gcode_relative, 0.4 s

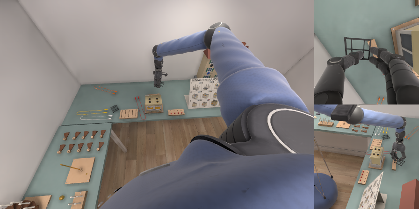R 871 -475 140, 1 -1 -100, -65 76 -1, 16, tips 0 -20 177, 15 18 179, -15 18 179. Base. Camera 124 -45 934, 53 -29 -80, -49 -87 0

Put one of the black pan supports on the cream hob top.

G91 G1 X-71.1 Y41.5 Z42.3 A0.1 B0.6 C4.6 S0.6
